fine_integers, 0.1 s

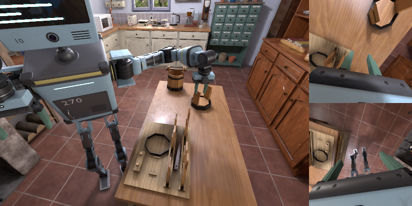R 417 -113 1185, 0 0 -100, 0 -100 0, 110. L 233 660 1029, 0 1 -100, 34 94 1, 41. Base. Camera 836 159 1510, -75 26 -61, 34 94 -2
41691,-11305,118539,-31408,22,-28,11000,23289,65978,102889,-5390,-30899,-121,4053,0,0,0

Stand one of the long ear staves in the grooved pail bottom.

41714,-11319,118470,-31404,22,-14,11000,27186,60881,103289,-7658,-30385,-2,4052,-2,9,-3
